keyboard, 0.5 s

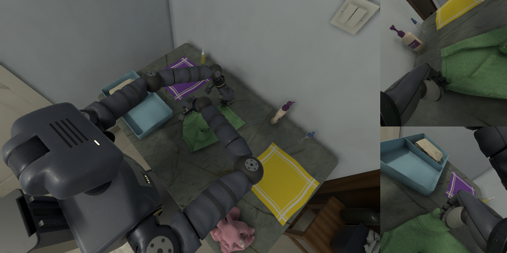R -30 794 475, -2 100 2, -58 -2 81, 0, tips 16 43 122, 17 53 124, 7 45 63, -10 43 56, -22 42 51. L 175 843 560, -9 99 5, -86 -10 49, 0, tips 13 -48 120, 22 -56 125, 4 -55 126, -12 -49 121, -28 -51 109. Base. Camera 876, -2 90 44, 100 2 0

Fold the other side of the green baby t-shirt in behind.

R> d22 r16 s34 i2 q1 j2 L> d9 r7 s13 i4 e2 j3
